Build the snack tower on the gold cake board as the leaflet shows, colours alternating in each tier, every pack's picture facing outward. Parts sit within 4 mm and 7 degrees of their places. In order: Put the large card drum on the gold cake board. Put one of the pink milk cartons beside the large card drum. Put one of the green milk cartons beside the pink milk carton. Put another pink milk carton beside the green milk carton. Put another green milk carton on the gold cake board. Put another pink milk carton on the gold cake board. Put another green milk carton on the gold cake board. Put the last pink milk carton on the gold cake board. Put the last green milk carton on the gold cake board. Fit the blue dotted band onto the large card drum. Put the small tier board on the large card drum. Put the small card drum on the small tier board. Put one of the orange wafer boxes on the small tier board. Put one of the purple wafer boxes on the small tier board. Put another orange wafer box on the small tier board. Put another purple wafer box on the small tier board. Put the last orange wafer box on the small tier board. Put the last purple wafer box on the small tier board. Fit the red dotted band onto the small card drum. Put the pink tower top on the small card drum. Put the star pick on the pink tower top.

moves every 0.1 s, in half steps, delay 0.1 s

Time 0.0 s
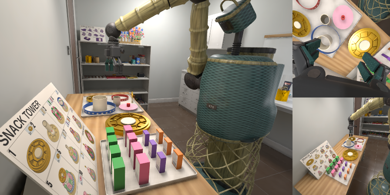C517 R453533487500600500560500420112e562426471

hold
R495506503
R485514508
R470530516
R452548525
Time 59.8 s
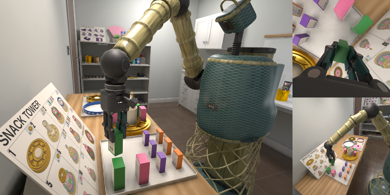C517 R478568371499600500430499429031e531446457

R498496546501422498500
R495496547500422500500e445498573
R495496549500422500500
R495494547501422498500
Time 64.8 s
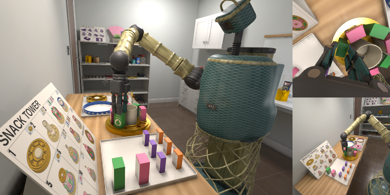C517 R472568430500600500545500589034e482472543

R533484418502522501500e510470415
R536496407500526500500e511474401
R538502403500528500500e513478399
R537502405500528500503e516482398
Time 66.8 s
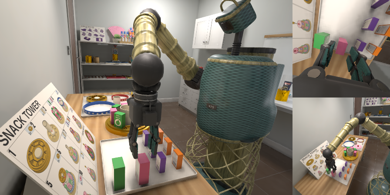C517 R502569352500600500594500533046e503465463

hold
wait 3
R502508501
R500520500
R500536500
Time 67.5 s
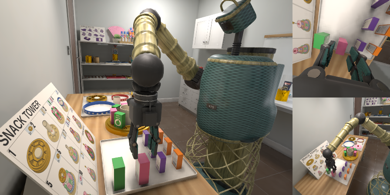C517 R502570353500600500594500533046e503466463

R500544500
R499538502
R499522502e493512496
R500510500e494508498
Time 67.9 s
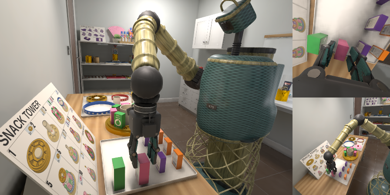C517 R502578353500600500594500533046e502468461

R500506500e496504499
Re498500499
hold
hold
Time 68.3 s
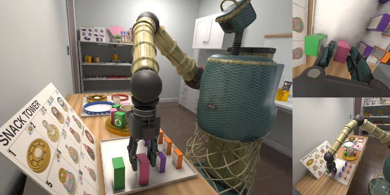C517 R502580353500600500594500533046e501469461

R502500501500500500483
hold
hold
hold
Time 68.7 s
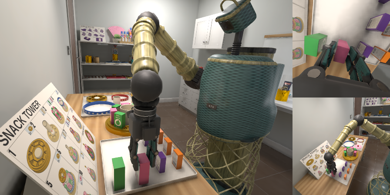C517 R502580353500600500594500533031e501469461

hold
hold
R500486500
R499470502500502500500
R497454516499510502500
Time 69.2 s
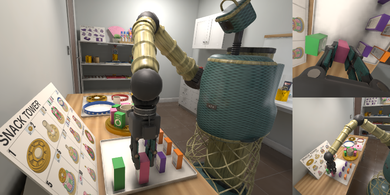C517 R502578353500600500594500533031e501469461

R495448536500522500500
R489456566500538500500e506452561
R481470591500554500500e507444576
R479478605500562500500e515440583
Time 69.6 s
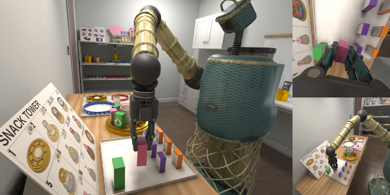C517 R500569363500600500599500512031e503461470

R480478607500562500500e522440583
R482478608503562499500e527442580
R480478609503564499500e532444577
R480478609502564501500e536446577
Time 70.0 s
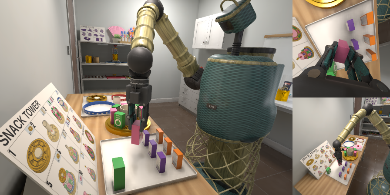C517 R495565387500600500594500465031e507448488

R480478607502564501500e539450574
R480478607502564501500
R480480607502562501500
R480482603500562500500
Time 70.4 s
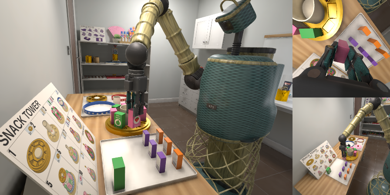C517 R491560410500600499567500426031e516436504

R481490597501558498500e540468557
R485518573503544499500e521484528
R490546545504528501500e504498495
R496548520e495504482
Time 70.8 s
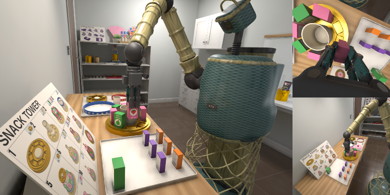C517 R487562428500600499535499406031e523430516

R500532506502504501500e495506484
R501514503e497504489
R500508500500500500500e498502493
Re499500496
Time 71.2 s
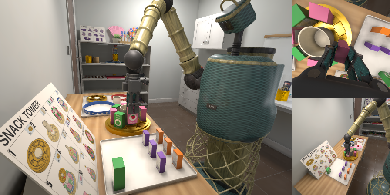C517 R487568430500600500532500405031e522431513

hold
hold
hold
R501508498500498500500
R503516499
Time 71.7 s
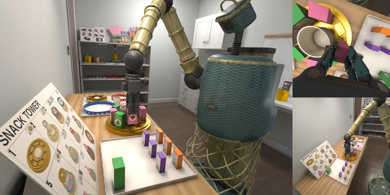C517 R487569430500600500532500405031e522431513

R503526499
R502530501
R500526500
R500516500
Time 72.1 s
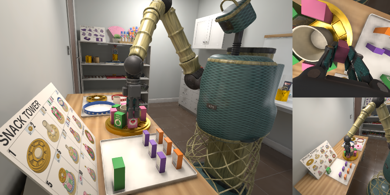C517 R487575430500600500532500405031e521432509

R501508498
R503504499
hold
hold
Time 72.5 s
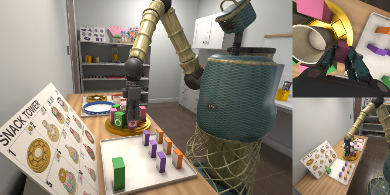C517 R487576430500600500532500405031e520433507

R500500500500498500503
hold
R500494500
R502482501
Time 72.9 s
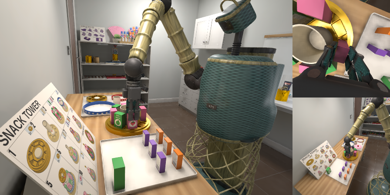C517 R487576430500600500533500406034e520433508

R501466498
R499448496500498500500e511490531
R498440479500490500500e504494527
R498444453500474500500
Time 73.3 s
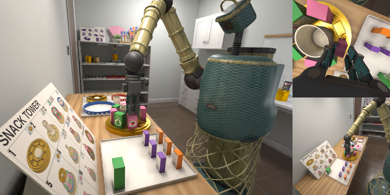C517 R487568429500600500535500406034e522431512

R499462426500460500503
R496486406500450500500
R495500398500446500504
R496506396500444500500e448548439
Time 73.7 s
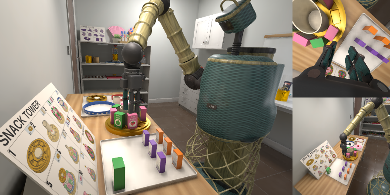C517 R487561412500600500562500422038e518434508

R496506396500444500500
R498506396498444499500
R498506396498444499503
R496506396498444499500
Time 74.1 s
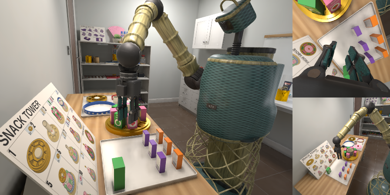C517 R486562390500600501589500454040e508445494

R494506395498444499500e468560431
R496508396498444499500e472562430
R497506398497444501503e479560428
R497506398497444501500e487560424
